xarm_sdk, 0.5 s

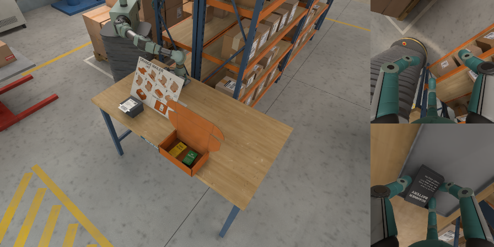R 573 -533 819, 0 0 -100, 48 88 0, 52, tips 0 -55 147, 20 11 147, -21 12 147. L 221 433 978, 1 0 -100, 64 77 0, 77, tips 0 66 146, 32 -18 146, -32 -19 146. Base. Camera 748 -1915 1952, -6 64 -76, 99 11 1
right.set_servo_cartesian([573.2, -532.5, 819.2, -179.9, 0.1, 151.5])
right.set_gripper_position(312)
right.move_thumb(0.0, -55.0, 146.7)
right.move_index(19.9, 11.4, 146.9)
right.move_middle(-21.0, 12.3, 146.6)
left.set_servo_cartesian([221.3, 432.6, 978.2, 179.8, 0.2, 140.0])
left.set_gripper_position(462)
left.move_thumb(0.0, 65.8, 146.3)
left.move_index(32.0, -18.4, 146.2)
left.move_middle(-32.3, -18.6, 146.3)
base.move(0.0, 0.0, 0.0)

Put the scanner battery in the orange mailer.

right.set_servo_cartesian([573.3, -532.7, 819.0, -179.9, 0.1, 151.5])
right.set_gripper_position(236)
right.move_thumb(0.0, -55.5, 146.8)
right.move_index(10.8, 6.0, 147.0)
right.move_middle(-12.5, 7.7, 146.6)
left.set_servo_cartesian([221.1, 432.4, 978.4, 179.8, 0.2, 140.0])
left.set_gripper_position(461)
left.move_thumb(0.0, 65.5, 146.3)
left.move_index(31.9, -18.4, 146.1)
left.move_middle(-32.6, -18.7, 146.3)
base.move(0.1, 0.1, 0.0)
